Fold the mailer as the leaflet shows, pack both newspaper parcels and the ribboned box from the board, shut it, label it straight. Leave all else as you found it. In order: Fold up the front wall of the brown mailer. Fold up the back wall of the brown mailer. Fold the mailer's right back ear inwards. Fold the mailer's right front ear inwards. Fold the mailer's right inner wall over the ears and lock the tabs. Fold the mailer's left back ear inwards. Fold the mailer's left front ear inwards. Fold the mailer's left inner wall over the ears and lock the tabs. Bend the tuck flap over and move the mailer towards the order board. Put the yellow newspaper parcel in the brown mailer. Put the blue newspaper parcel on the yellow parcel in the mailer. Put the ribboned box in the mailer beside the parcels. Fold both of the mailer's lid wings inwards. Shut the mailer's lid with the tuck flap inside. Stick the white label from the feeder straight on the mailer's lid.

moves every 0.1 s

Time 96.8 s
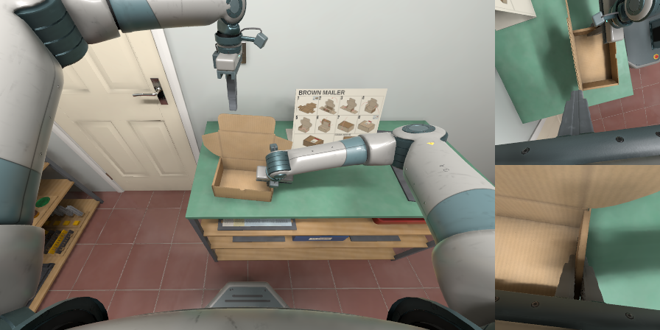C550 R525665359504593536599500489009e603578327 L487586382500600500487500401000e418516333 E500550

hold
hold
L498505498
L497509497500499500500
L496514495
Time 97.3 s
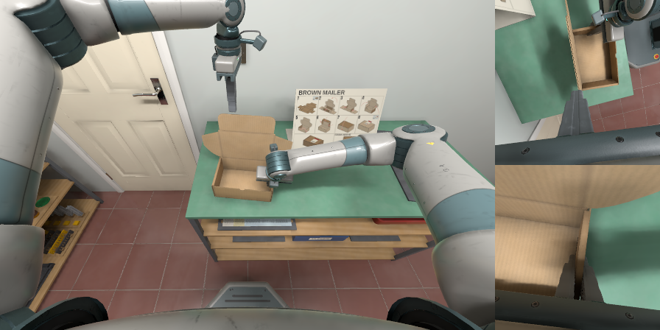C550 R525665359504593536599500489009e603578327 L486587382500600500487500401000e417517333 E500550

L496514494
L497512488502499499500
L497508483505499499500
L496507477508499499500e479494492
L496509475509500499500e478493491
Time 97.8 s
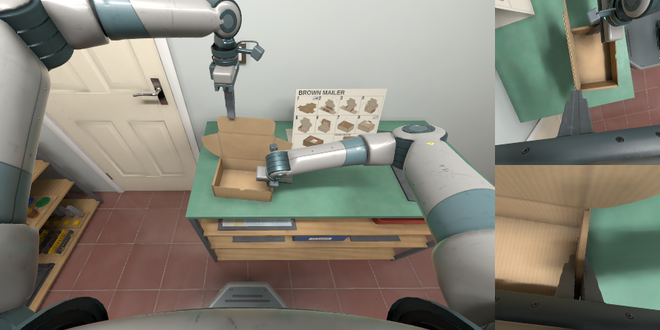C550 R525665359504593536599500489009e603578328 L485590377501600507489507401000e412517332 E500550

L496512475509500499500e479494491
L496516476509500499500
L496520477510500499500
L496525478510500499500
L496533479513500499500
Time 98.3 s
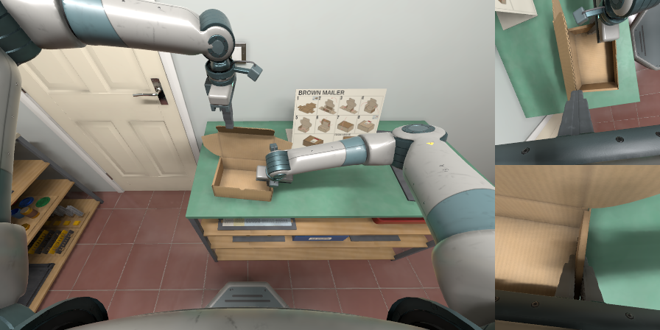C550 R525665360504593536599500489009e603578328 L484594368502598521489521403000e404514328 E500550

L496537481515500499500
L496540483517500498500
L497541487519500498500
L498544495519500498500
L500544502520500498500
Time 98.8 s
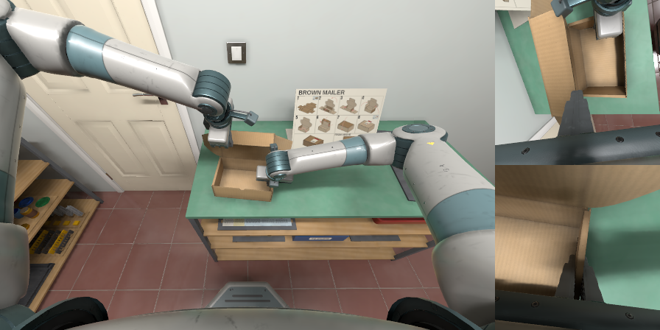C550 R525665359504593536599500489009e603578328 L483610363505590544490544411000e400519329 E500550

L502542512520500497500e507536513
L503539519521500497500e509541514
L503534526521500497500
L504528528520500498500
L503519523515500499500
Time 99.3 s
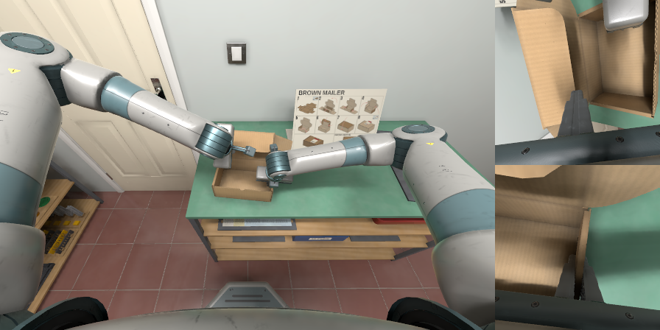C550 R525665359504593536599500489009e603578327 L484624371507575566492567426000e403535333 E500550

L502512515
hold
hold
hold
L500500501500500500500
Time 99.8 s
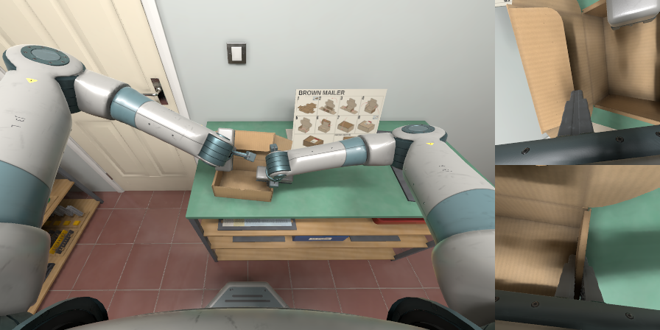C550 R525665359504593537599500489009e603578327 L485626374508571570492571430000e405540335 E500550

hold
hold
hold
L499492488493500501500
L497483476486500501500
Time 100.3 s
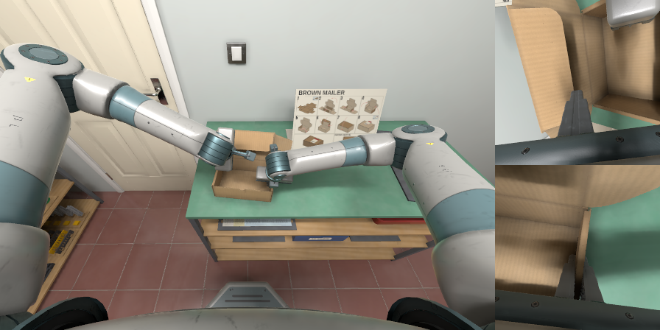C550 R525665359504593536599500489009e603578327 L485625372507573568492569428000e404539334 E500550

L496472468480500502500
L496466467478500502500e492453487
L497461470478500503500e493450485
L497459474479500502500e493454484
R501505498 L492462477481501501500
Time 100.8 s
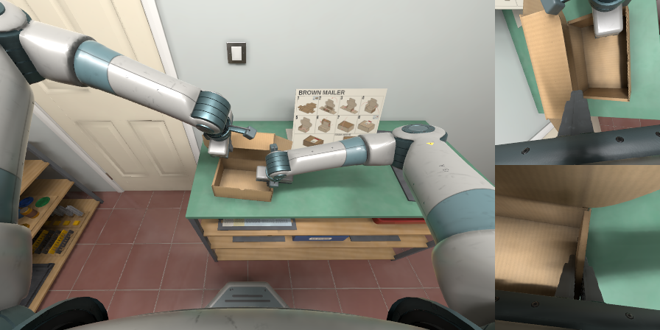C550 R525665359504593537599500489009e603578327 L483612361505589546490546412000e401522330 E500550

R501504498 L484468481483501499512
R501501498 L468482490483502496500
R501498498 L453493501483502494519
R501493498 L442502509483502492500
R501488498 L437505513483502491509
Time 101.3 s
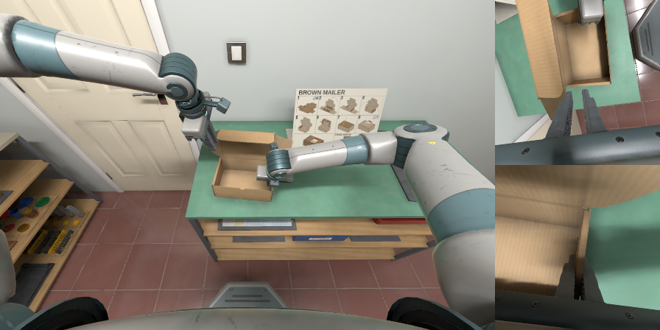C550 R525664358504594534599500489009e603577327 L468606359511596524490525404028e384519320 E500550

R500483498 L436506513483502491500e445528469
R500481498 L435505513483502491508e453528471
R500485498 L435505514483502491500e462527475
L438505513484502491500e472525481
L455504510489502493500
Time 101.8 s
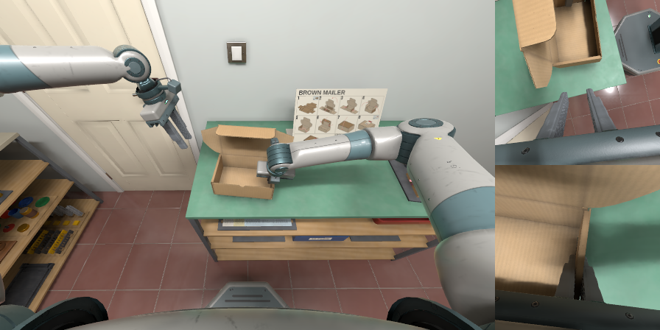C550 R525659358504594534599500489009e604574327 L443609365524597501489503401036e366530308 E500550

L475502505494501496500
hold
hold
L501499498500500501500
hold
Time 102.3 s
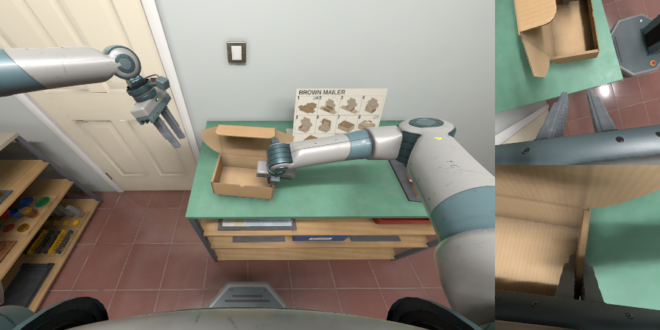C550 R525658358504594534599500489009e604574327 L439609366526596497488500401036e363532306 E500550

L500499499
hold
R501499499
R502499499
hold
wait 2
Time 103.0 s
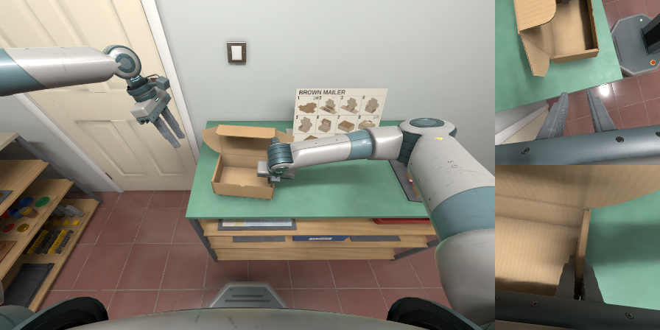C550 R525658358504594534599500489009e605574327 L439609366526597497488500401036e363532306 E500550

hold
B500495500
B499487500
B498477501
B497468501
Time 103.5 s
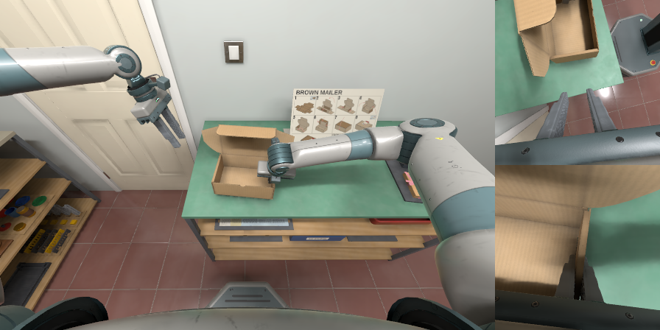C550 R526658358505594534599499489009e605574327 L439609366526596497488500401036e363532307 E500550

B497458500
B496451500
R501499499 B495444500
B495439501
B495434501
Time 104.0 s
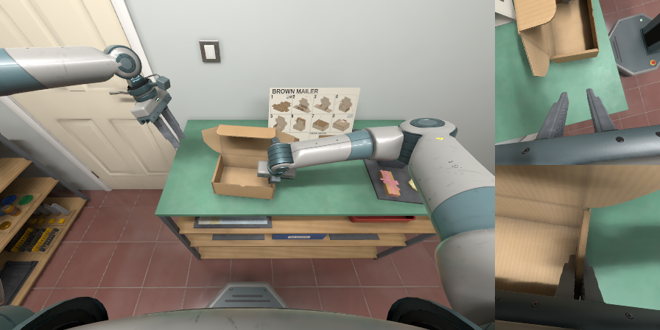C550 R526658358504594534599500489009e602574327 L439609366526597497488500401036e361532307 E500550

B495431500
B494429500
B494429500
B495430500
B495432500
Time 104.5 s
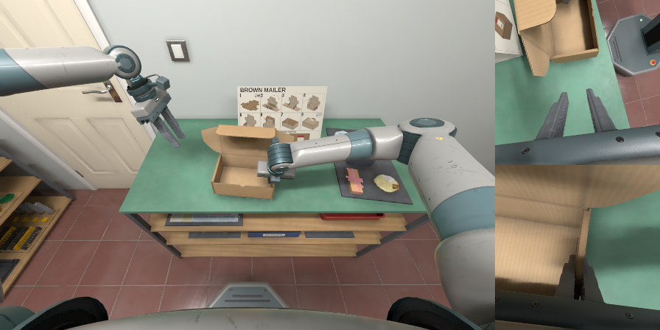C550 R525658358504594534599500489009e601574328 L438609366526597497488500401036e359532307 E500550

B495435501
B495440501
B496446500
B496453500
B497461500
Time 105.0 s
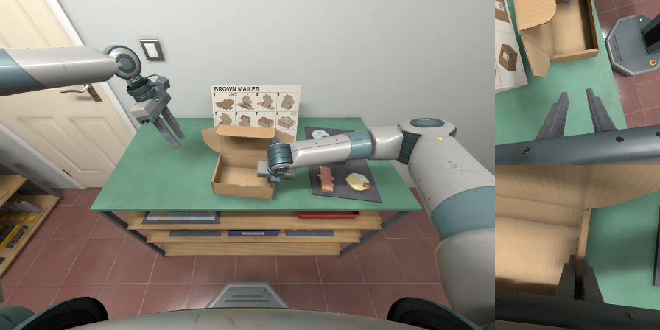C550 R525658358504594534599500489009e602574327 L438609366525597497488500401036e360532307 E500550

B497470500
B498480500
B499489500
hold
hold
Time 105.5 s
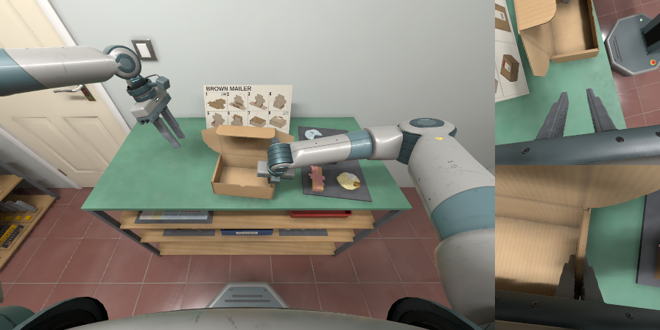C550 R525658358504594534599500489009e604574327 L438609366526597497488500401036e363532306 E500550

L499500499
hold
hold
hold
hold
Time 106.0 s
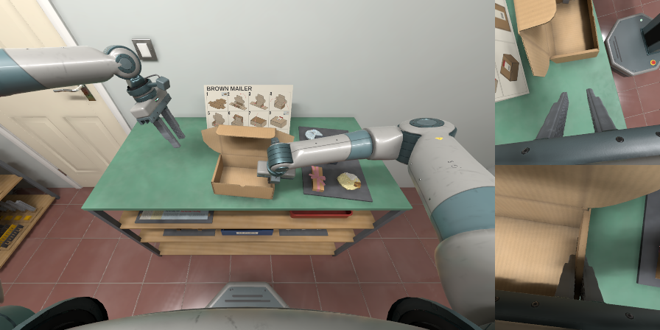C550 R525658358504594534599500489009e604574327 L439609366526597497488500401036e363532306 E500550

hold
hold
R503502513500498500500
R505505527500496500500
R507507539500495500500
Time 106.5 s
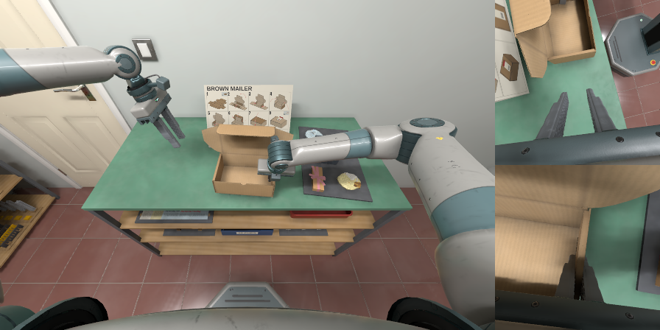C550 R526660363504594534600499492009e605574327 L439609366526597497488500401036e363532307 E500550

R507508543501495501500
R508508544501494501500e497497502
R508508543501494501500
R507507540501495501500
R506506535501496501500
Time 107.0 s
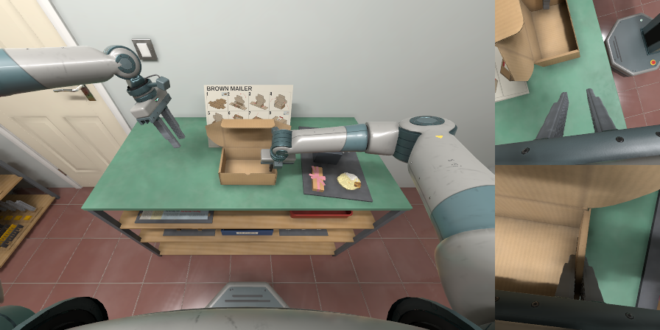C550 R529663379501594534600499499009e604573328 L439609366526597497488500401036e363532306 E500550

R504504527 L501499500
R504503520 L502499502
L504499512500498500500
R502501505500500499513 L507499525500495500500
L511499543500492500500
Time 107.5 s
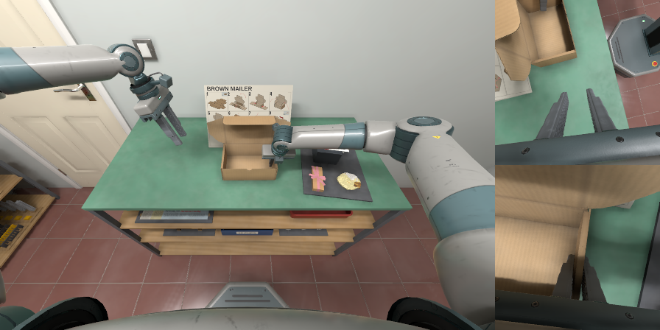C550 R530664386500594535600500501022e603573328 L440609371526597498491500400036e365532309 E500550

R501497500 L514498553500490500500e535501531
R500477497500501499500 L512498543500491500500
R499454494500501499500e503472504
R498435492500502498500e503463505
R499430490500502497500e500458506 L500498501
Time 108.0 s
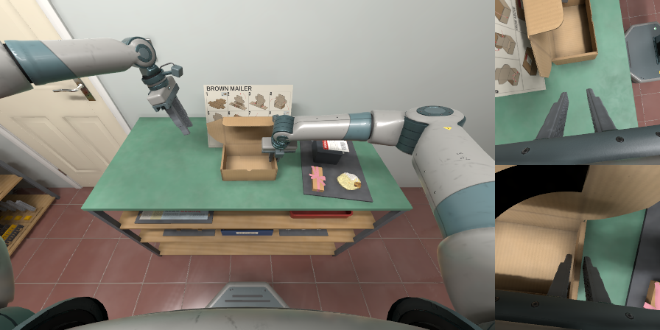C550 R529651385502594535600498500022e603567329 L443609383526597499500499400036e374532316 E500550

R505447491500503492500
R512469494500504489500
R512490496500504490500
R508502498
R505509498
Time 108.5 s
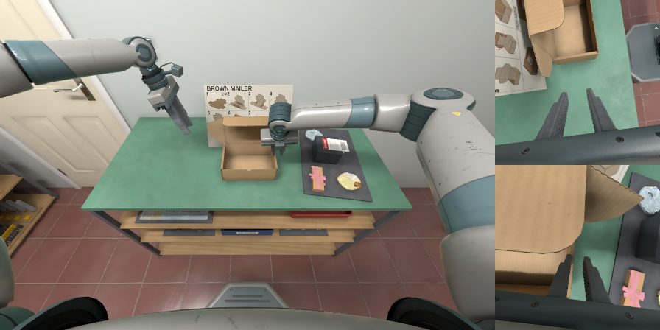C550 R532642383513593534599488495022e601558331 L443609384526597500500500400036e374532316 E500550

R502514498
R501517498500500499500
R500518499
R501518499
hold
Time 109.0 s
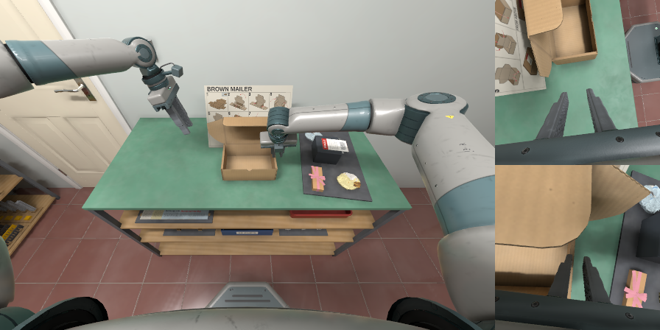C550 R532644384514592535599487495021e600560333 L443609384526597500500500400036e374533317 E500550

hold
hold
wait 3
L502499501
L503499502
hold
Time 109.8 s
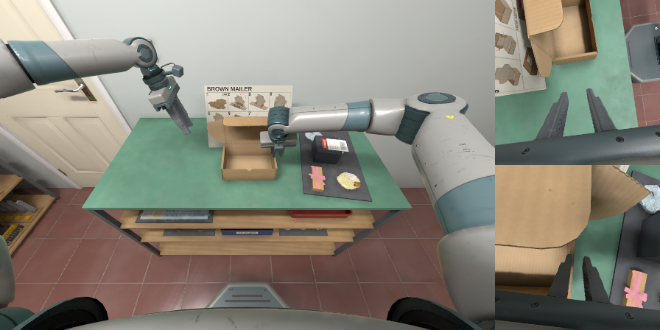C550 R532644384513593535599487495021e600560333 L443609385526597500500500400036e375533318 E500550

hold
hold
hold
R504496498
R508479496499500500500e510484497
R520473492503498505500
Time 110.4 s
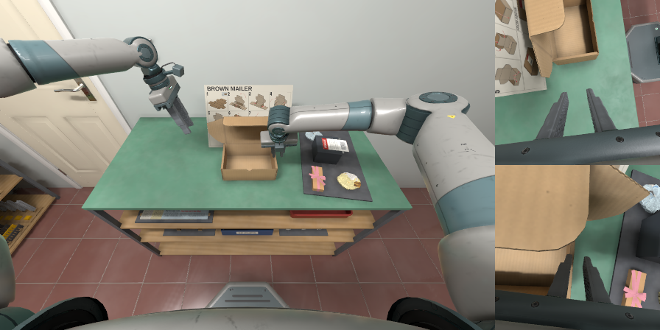C550 R533643383514593534599487495022e601559331 L443609385526597500500500400036e375533317 E500550

R533472486507496511513
R549482479508496512500
R560492477506499510522e571501453
R567498479504502505500e563500453
R570501481502504502517e557499452
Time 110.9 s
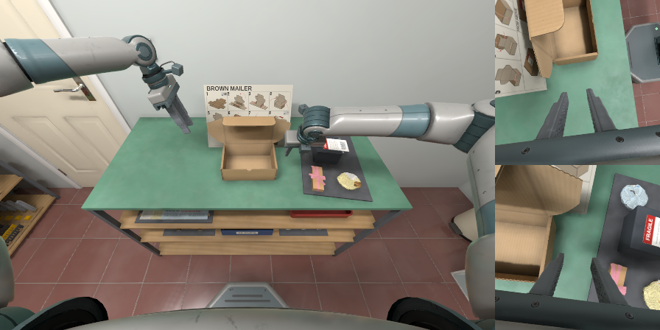C550 R550636377502591542600499497052e625556317 L443608384526597500500500400036e374532317 E500550

R572502481501505501500e551500451
R573502480500505500516e550497448
R574502478500505500500
R574502478500505500517
R574501479500506500500
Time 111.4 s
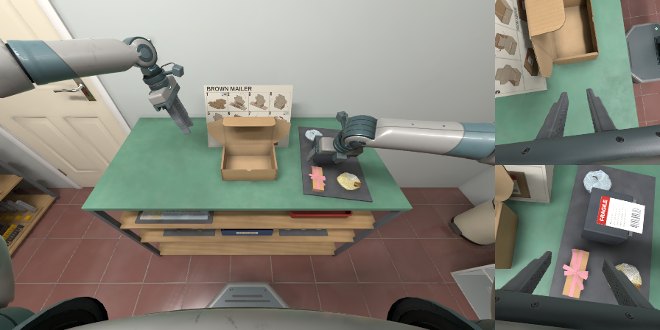C550 R579638369503590542600500491102e646556295 L443609384526597500500500400036e374533317 E500550

R574501480500506500517
R572502480500506499500
R568506481500505499500e525497450
R553518485499504499500
R535529490
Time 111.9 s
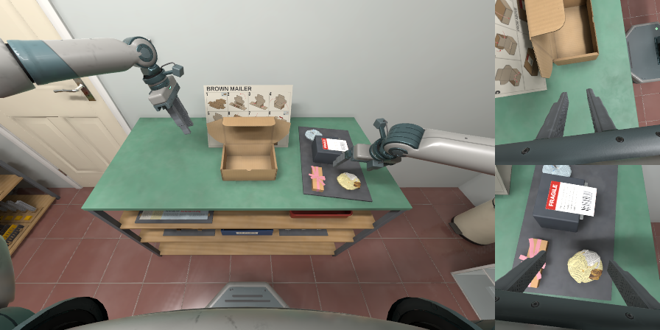C550 R606640362507591542599500484119e657555274 L443609384526597500500500400036e374533317 E500550

R518527494
R507518497
hold
hold
hold
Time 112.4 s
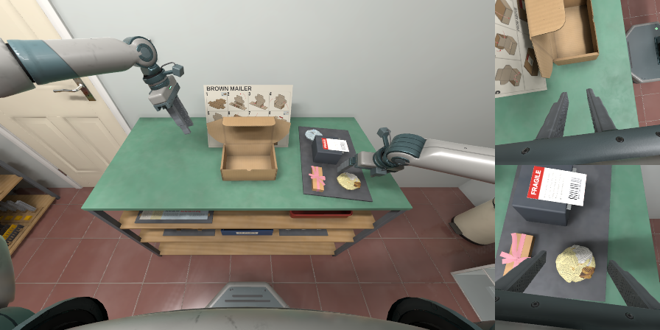C550 R611647361507591541599500483119e658557272 L443609384526597500500500400036e374532317 E500550

hold
hold
hold
R500519500
R500537500501499500500
R500548499
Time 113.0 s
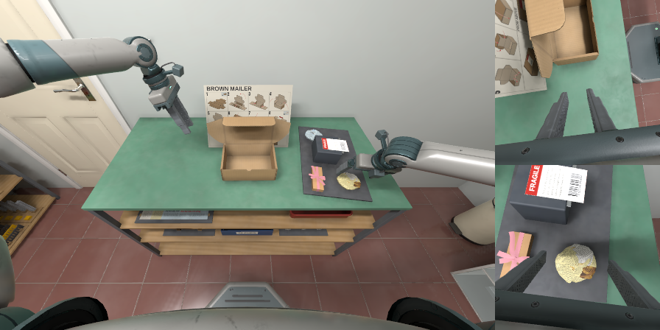C550 R611651361507591541599500483119e658559273 L443609384526597500500500400036e374532317 E500550

R501543499
R500529499
R500515499500500500500
hold
hold
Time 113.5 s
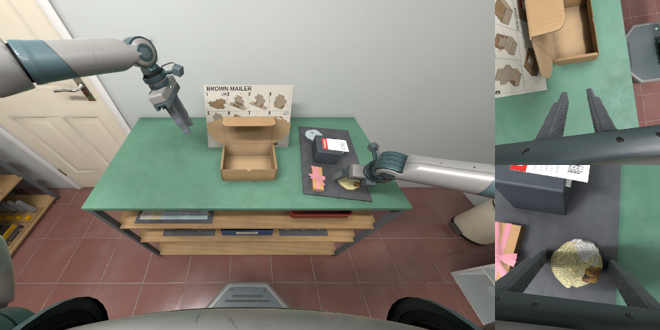C550 R611663361507591542599500484119e656564275 L443609384526597500500500400036e374532317 E500550

R499500499500500500496
hold
R500500499500500500496
hold
R500500499500500500496
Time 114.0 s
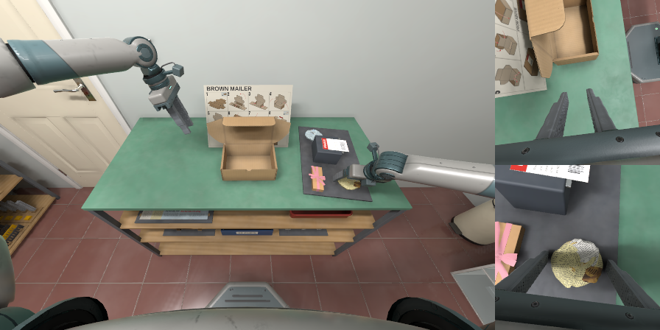C550 R611663361507591542599500484112e656564276 L443609384526597500500500400036e374533317 E500550

hold
R499500499500500500496
hold
R499500499500500500496
hold
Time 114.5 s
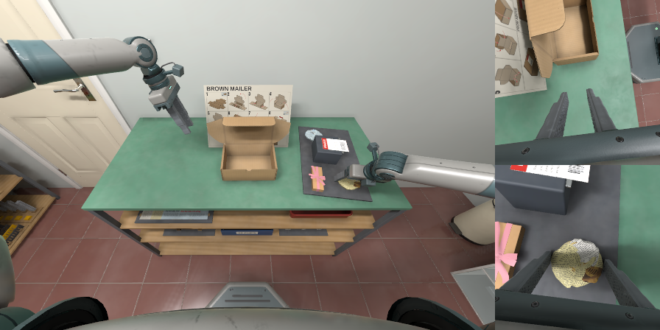C550 R611663361507590542599500484101e656564276 L443609384526597500500500400036e374533317 E500550

R500500499500500500496
hold
R500500499500500500496
hold
R500500499500500500496
hold
R500500499500500500505
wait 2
R500485499e501492500
R500469499e503487496
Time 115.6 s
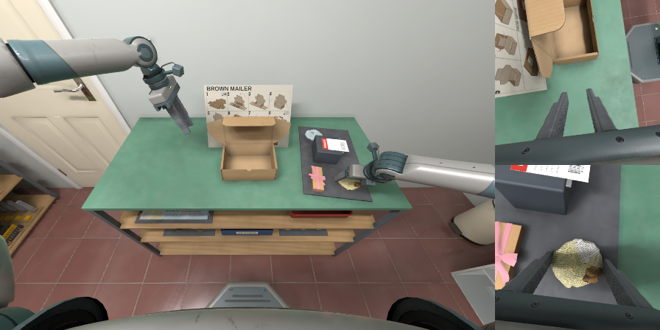C550 R611663361507591542599500484097e656563275 L443609384526597500500500400036e374532317 E500550

R500450500e505481492
R497439499e505477492
R491439501e502479498
R480446503500499500500
R463462508500498500500
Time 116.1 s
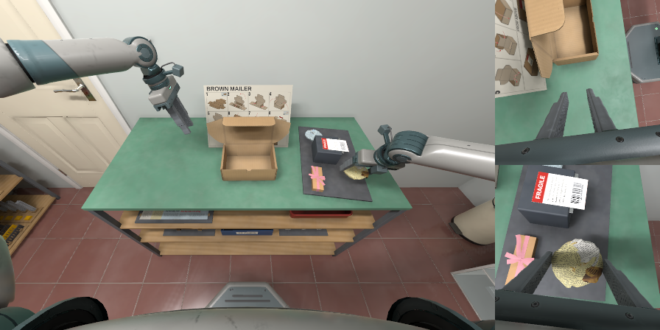C550 R609642362507590542599500484097e658556273 L443609384526597500500500400036e374533317 E500550

R448477512500496500500
R436489515500495500500
R430495516500495500500e469501557
R427498516500495500500
R426498516500495500500
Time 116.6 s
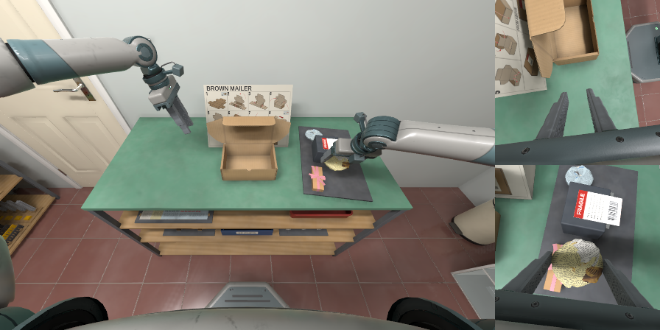C550 R589637367505591542599500489097e649555290 L443609384526597500500500400036e374533317 E500550

R427498516500494500500
R427498516500494500500e452503556
R427498516500494501500e449503553
R426499515501495501500e446502551
R426499514501495501500e445505547
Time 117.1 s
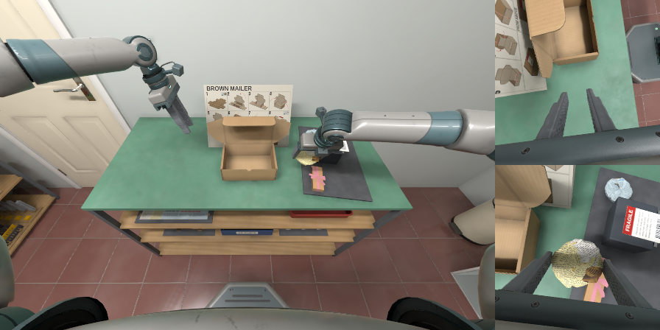C550 R558637374501591542600500497097e632556311 L443609384526597500500500400036e374532317 E500550

R426499512501495500500e443507544
R426498510e439506542
R426498508e437506539
R426498506e434505536
R426498504e433506532
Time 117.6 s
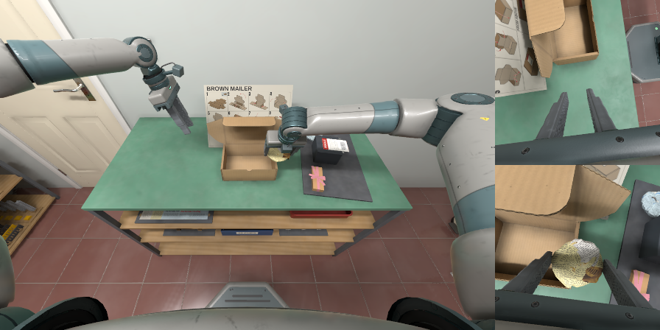C550 R529637379500591542600500501097e609558327 L443609384526597500500500400036e374532316 E500550

R426498502e433504528
R426499502
R429502502
R435506504
R451518507
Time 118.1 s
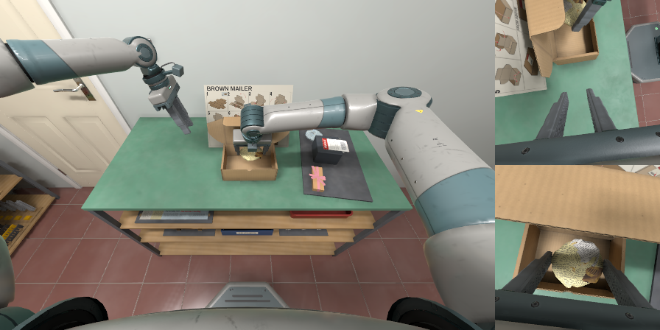C550 R501638381500591542600499501097e583560337 L443609384526597500500500400036e375532316 E500550

R468530511e464522504
R484542512e478526500
R494548510e485529498
R499548506e491531496
R501545502e491529496
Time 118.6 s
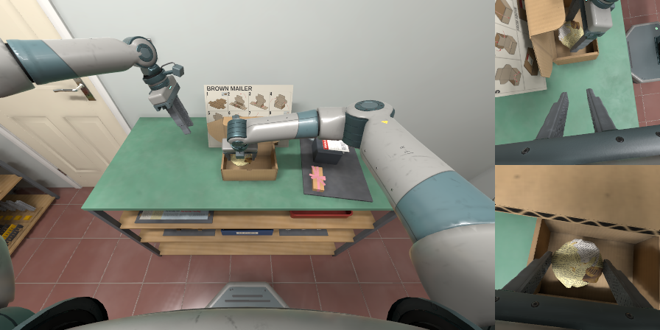C550 R492653385500591542600500501097e572570337 L443609384526597500500500400036e375532316 E500550

R501537500
R501528499
R501517499
R501508499
hold
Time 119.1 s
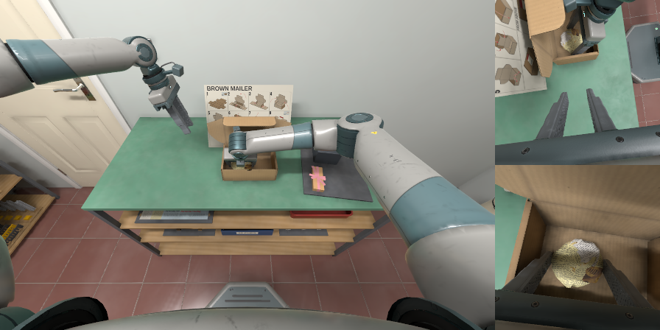C550 R492664385500590543600500501097e571576336 L443609384526597500500500400036e375532316 E500550

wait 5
R502498499
hold
hold
hold
R501499499500500500510
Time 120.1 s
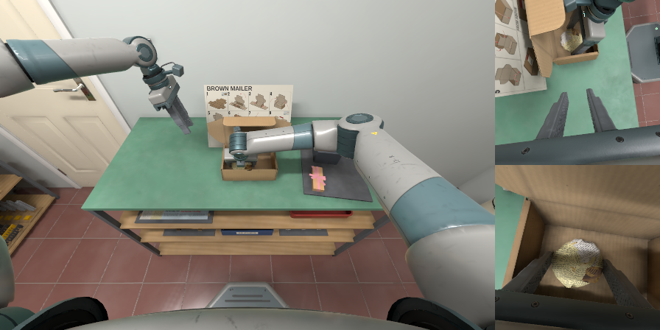C550 R493664385500591542600500501097e571577336 L443609384526597500500500400036e375532316 E500550

hold
hold
hold
R501495498
R501476494
R502455490e509475504
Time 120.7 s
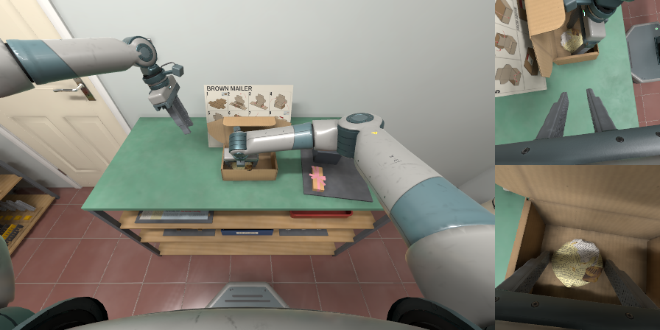C550 R493663385500591542600500501107e572576336 L443609384526597500500500400036e375532316 E500550

R505440487e513464505
R511437486500500500503e517462504
R524447487e528467500
R537459489499500500503e537474496
R553473493e551482490
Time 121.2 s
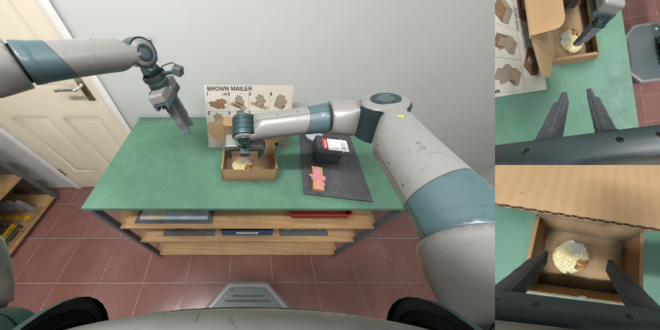C550 R498642380500590543600500501113e581563337 L443609384526596500500500400036e375532316 E500550

R565484495500500500504e559486485
R573491496
R576494496500500500503
R576496498
R576497500e562495468
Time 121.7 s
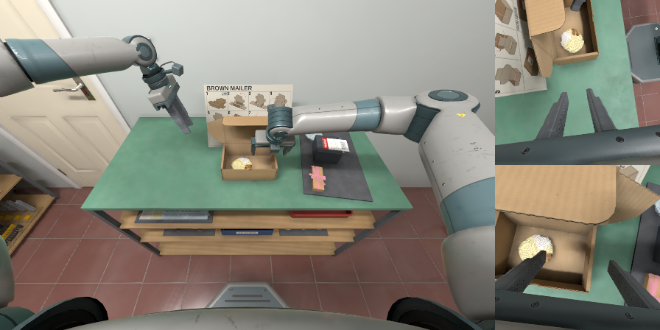C550 R525637379499590543600500501120e606558329 L443608384526597500500500400036e374532316 E500550

R576497504e559493466
R576498508e554493465
R575498512e549494465
R574498516e543496466
R574498518e540496466
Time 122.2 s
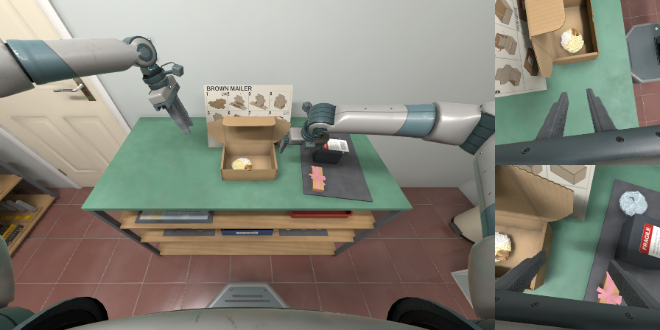C550 R554637383499591542600500501120e627556315 L443609384526597500500500400036e374532316 E500550

R573499520e534496469
R569499524
R563499529
R554499537500501500500
R544500544500502500500
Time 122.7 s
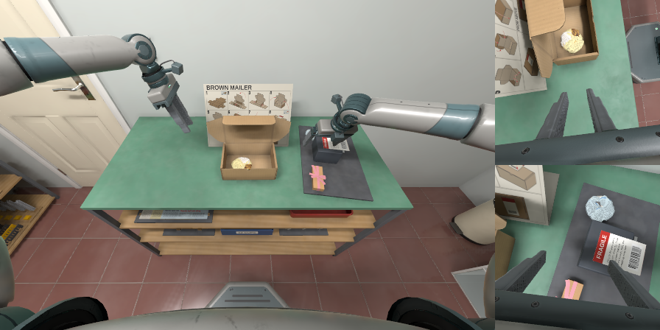C550 R580635393499591542600500501120e638554305 L443607384526597500500500400036e374532316 E500550

R533501553501503499500e482503518
R523501560501504499500e471504528
R515502567501505499500e459506537
R509503571501505500500e449510543
R505503571501505500500
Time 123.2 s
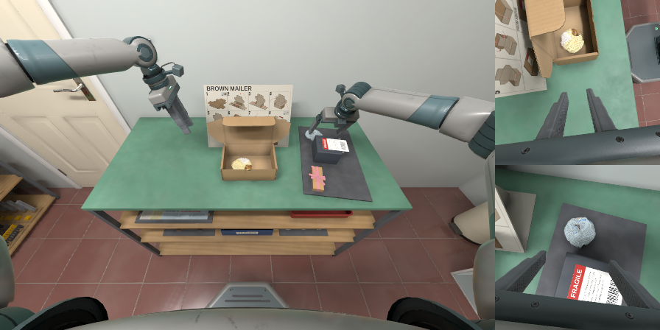C550 R590638417501591542600500496120e628556315 L443609384526597500500500400036e374532317 E500550

R503504568501504500500
R502515553501503499500
R501528536501502499500
R500529518
R499520507
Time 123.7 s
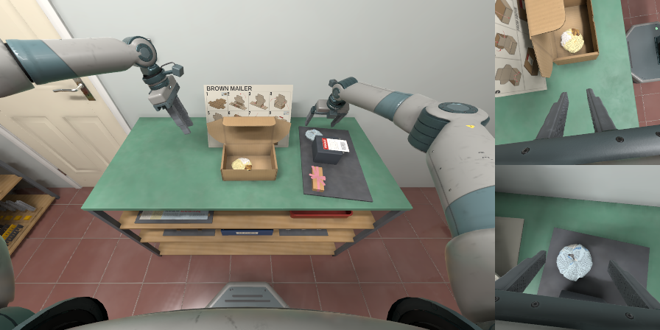C550 R592645437503591541600500493120e608564327 L443609384526597500500500400036e374532316 E500550

hold
hold
hold
hold
hold
